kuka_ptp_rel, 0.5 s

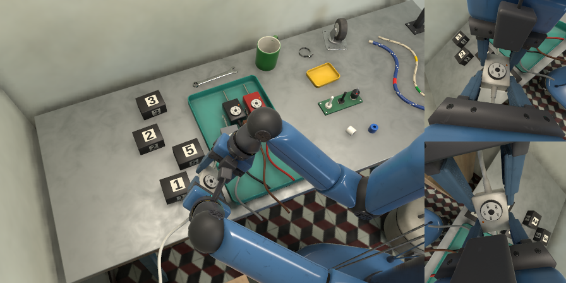R joints 44 0 126 19 -100 -82, 424 -448 174, 52 -5 -85, 60 -68 41, 55. L joints -49 56 35 36 -71 77, 456 -407 194, -20 -62 -76, -60 68 -41, 54. Torso joints 703. Camera 555 -101 1033, -17 -44 -88, -93 37 0

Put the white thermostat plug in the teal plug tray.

R: GRIP(44.8)
L: PTP_REL {A1 0.33, A2 -1.38, A3 3.59, A4 -0.32, A5 -1.97, A6 1.08}
L: GRIP(68.4)
